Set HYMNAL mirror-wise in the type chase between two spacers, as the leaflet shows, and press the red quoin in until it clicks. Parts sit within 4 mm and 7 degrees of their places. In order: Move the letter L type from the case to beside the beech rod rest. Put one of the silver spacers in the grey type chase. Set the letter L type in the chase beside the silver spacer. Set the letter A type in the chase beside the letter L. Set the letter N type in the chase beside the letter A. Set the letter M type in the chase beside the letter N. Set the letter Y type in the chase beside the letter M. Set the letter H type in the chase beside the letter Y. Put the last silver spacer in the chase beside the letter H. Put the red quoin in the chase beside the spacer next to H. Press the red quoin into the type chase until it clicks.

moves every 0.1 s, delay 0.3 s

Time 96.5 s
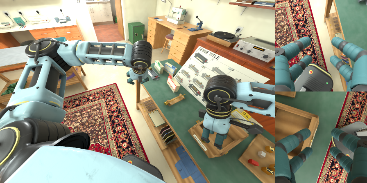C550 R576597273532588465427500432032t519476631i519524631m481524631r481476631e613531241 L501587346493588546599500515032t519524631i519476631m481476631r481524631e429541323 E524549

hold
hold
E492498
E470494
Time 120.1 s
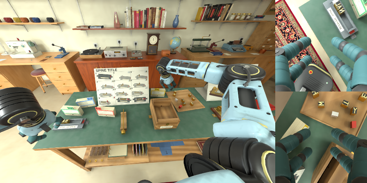C540 R564607391538589526557499418032t519476631i519524631m481524631r481476631e589548316 L408590299459588522548500588032t519524631i519476631m481476631r481524631e383545226 E471540

R543537530
R529531520
R515524511
R506514504
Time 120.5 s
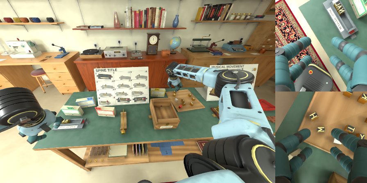C540 R582619403538589525557499418032t519476631i519524631m481524631r481476631e586553319 L408590299458588522548500588032t519524631i519476631m481476631r481524631e383545226 E471540

hold
R500503499
hold
hold
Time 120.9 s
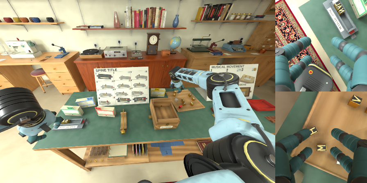C540 R588626407538589526557500418032t519476631i519524631m481524631r481476631e583556321 L408590298458588522547500588032t519524631i519476631m481476631r481524631e383544226 E471540

hold
hold
hold
R499499498
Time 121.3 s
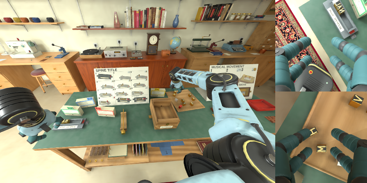C540 R588627407538588527558500418032t519476631i519524631m481524631r481476631e583556321 L408590299458588522547500588032t519524631i519476631m481476631r481524631e383544226 E471540

R498499498
hold
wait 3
R500505498
R501511498500500499500
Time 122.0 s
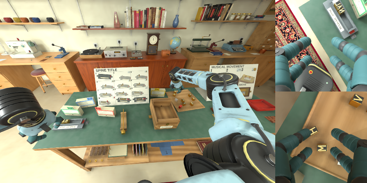C540 R588627407538588527557500418032t519476631i519524631m481524631r481476631e583556321 L408590299458588522547500588032t519524631i519476631m481476631r481524631e383544226 E471540

R501518498
R501521498
R500520498
R500515498
R500509498
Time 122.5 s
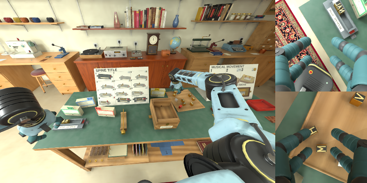C540 R588630407539588527557499418032t519476631i519524631m481524631r481476631e582558322 L408590299458588522547500588032t519524631i519476631m481476631r481524631e383544226 E471540

hold
hold
hold
hold
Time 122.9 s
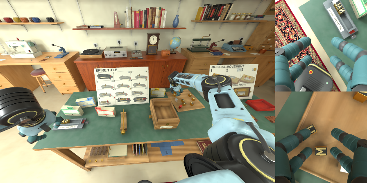C540 R588635407539588527557499418032t519476631i519524631m481524631r481476631e581559322 L408590299458588522547500588032t519524631i519476631m481476631r481524631e383544226 E471540

Rm500494502r500506502
Rm500485496r500515496
Rm500485496
Rm500485495r500515495
Rm500485495r500515495
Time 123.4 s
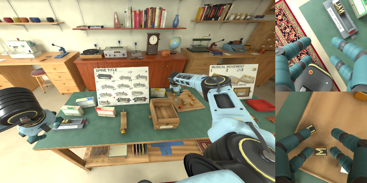C540 R588635407539588527557499418032t519476631i519524631m481520631r481480631e581559322 L408590299458588522547500588032t519524631i519476631m481476631r481524631e383544226 E471540

Rr500515495
Rm500486494
Rr500514494
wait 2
R499493499501500500500
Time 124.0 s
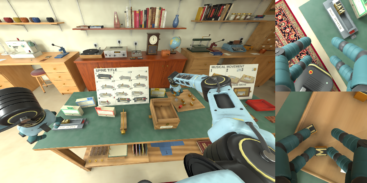C540 R588635407539588527557499418032t519476631i519524631m481517631r481482630e581559322 L408590299458588522547500588032t519524631i519476631m481476631r481524631e383544226 E471540

R499484498
R498469497
R495457494501502500500
R484449486500505500500
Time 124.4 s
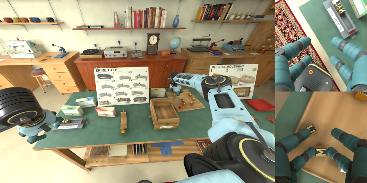C541 R588634407539588527558500418032t519476631i519524631m481517630r481482630e582559321 L408590298458588522547500588032t519524631i519476631m481476631r481524631e383544226 E471540

R473447477500509500500
R459450467499513500500e505477495
R449455459499517500500
R442464454499519500500
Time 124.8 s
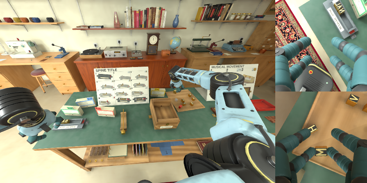C540 R584619404540588526554501416032t519476631i519524631m481517630r481483630e587553319 L408590298458588522547500588032t519524631i519476631m481476631r481524631e383544226 E471540

R438471450499521500500
R435477448499522500500
R433480447499522500500
R432481446499522500500e470486513
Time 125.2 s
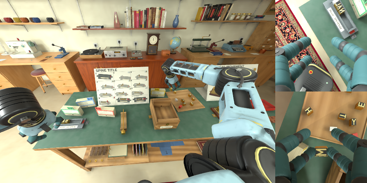C540 R567606391543588519537501407032t519476631i519524631m481517630r481483630e587547318 L408590299458588522547500588032t519524631i519476631m481476631r481524631e383545226 E471540

R432483446499522500500e466485513
R432485446499522500500e462486513
R433490446498523500500e459487512
R434498447498522500500e455486511
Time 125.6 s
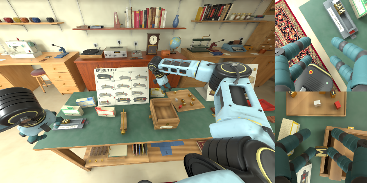C540 R546600374546588509515502401032t519476631i519524631m481517630r481483630e580543321 L408590299458588522547500588032t519524631i519476631m481476631r481524631e383545226 E471540

R438506450498521500500e455489509
R450509459499517500500
R463510470499513501500
R478507482
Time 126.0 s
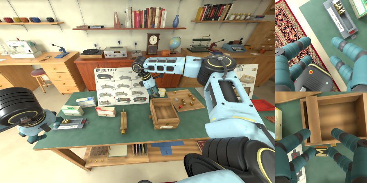C540 R525598358547588497491501400032t519476631i519524631m481517630r481483630e567539325 L408590299458588522547500588032t519524631i519476631m481476631r481524631e383545226 E471540

hold
hold
hold
hold
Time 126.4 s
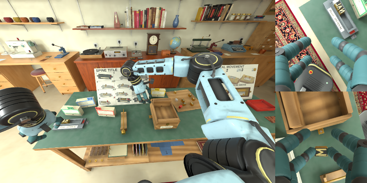C540 R515600350546588491480501402032t519476631i519524631m481517630r481483630e560539326 L408590299459588522547500588032t519524631i519476631m481476631r481524631e383544226 E471540

hold
hold
R501501499
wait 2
R501501499 B501502501
B505509505
B511520511
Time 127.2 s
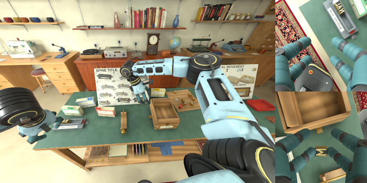C540 R515601350546588491480500402032t519476631i519524631m481517630r481483630e560539326 L408590299459588522547500588032t519524631i519476631m481476631r481524631e383545226 E471540

B518531518
B523540523
B527548528
B530555531
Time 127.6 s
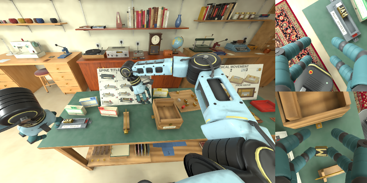C540 R514601350545589491480500402032t519476631i519524631m481517630r481483630e557539326 L407590299458588522547501588032t519524631i519476631m481476631r481524631e381545226 E471540

B532559533
B533560534
B533560535
B531558533
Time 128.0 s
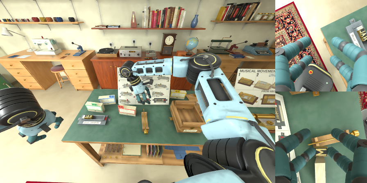C541 R515601350546588491480500402032t519476631i519524631m481517630r481483630e560539326 L407590298458588522547500588032t519524631i519476631m481476631r481524631e383545226 E471540

B529553530
B526547527
B522539523
B516529517
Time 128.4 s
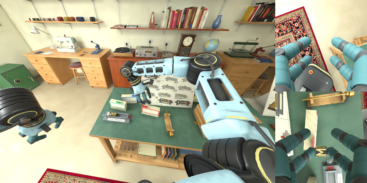C541 R516601350546588491480500402032t519476631i519524631m481517630r481483630e561539326 L408590298459588522548500588032t519524631i519476631m481476631r481524631e384544226 E471540

B511518511
hold
hold
hold
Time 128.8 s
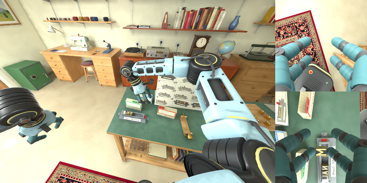C540 R516601350546588491480500402032t519476631i519524631m481517630r481483630e562539326 L409591298459588522548500588032t519524631i519476631m481476631r481524631e385544226 E471540

hold
hold
hold
hold
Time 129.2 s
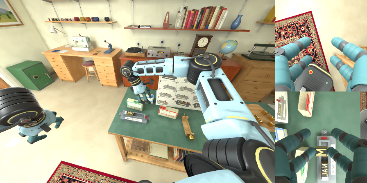C540 R515601350546588491480500402032t519476631i519524631m481517630r481483630e559539326 L408590298458588522547500588032t519524631i519476631m481476631r481524631e382544226 E471540

hold
hold
hold
hold
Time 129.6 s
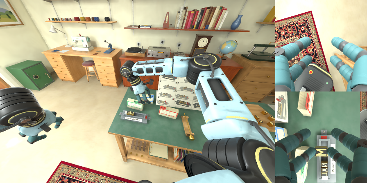C540 R515601350546588491480500402032t519476631i519524631m481517630r481483630e560539326 L408590298459588522547500588032t519524631i519476631m481476631r481524631e383545226 E471540

R495508499
R488517499
R476532500
R467545500
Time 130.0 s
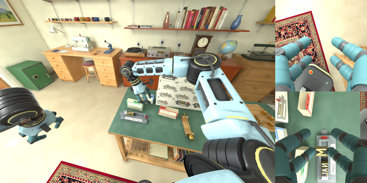C540 R515601350546588491480500402032t519476631i519524631m481517630r481483630e560540326 L408590299459588522547500588032t519524631i519476631m481476631r481524631e383545226 E471540

R464554500
R467555499
R477546499
R487533499
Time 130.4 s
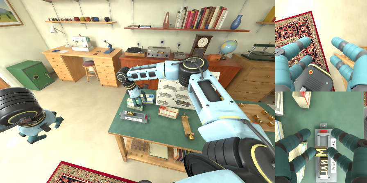C540 R506613351547588490480500402032t519476631i519524631m481517630r481483630e550545328 L408590299458588522547500588032t519524631i519476631m481476631r481524631e383545226 E471540

R495519499
hold
R500504499
hold
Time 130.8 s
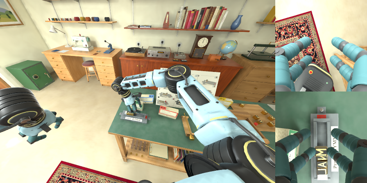C540 R500625350546588490480500402032t519476631i519524631m481517630r481483630e542552328 L408590298459588522547500588032t519524631i519476631m481476631r481524631e383544226 E471540

hold
hold
R501503499
R501507499
R501513498
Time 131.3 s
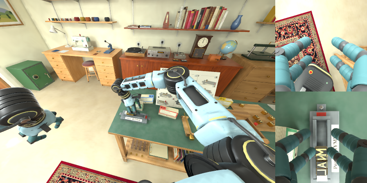C540 R500626350546588491480500402032t519476631i519524631m481517630r481483630e542552328 L408590298459588522547500588032t519524631i519476631m481476631r481524631e383544226 E471540

R501516498
R500516499
R500513499
R499509500
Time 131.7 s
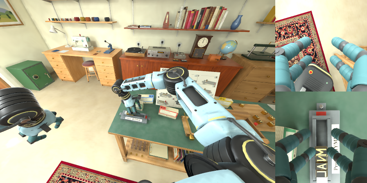C540 R500629350546588491480500402032t519476631i519524631m481517630r481483630e541554328 L408590298459588522547500588032t519524631i519476631m481476631r481524631e383544226 E471540

R498505499
hold
hold
hold
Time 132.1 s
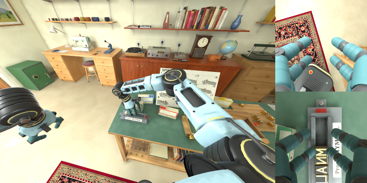C540 R500633350546588491480500402032t519476631i519524631m481517630r481483630e540556328 L408590298459588522547500588032t519524631i519476631m481476631r481524631e383544226 E471540

hold
Rm500507500r500493500
Rm500509500r500491500
Rm500508499r500492499
Rm500506500r500494500
Rm500500501r500500501
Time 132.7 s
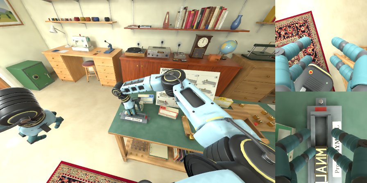C540 R500633350546588491480500402032t519476631i519524631m481519630r481481630e540556328 L408590298459588522547500588032t519524631i519476631m481476631r481524631e383544226 E471540

Rm500498501r500502501
Rm500497501r500503501
hold
hold
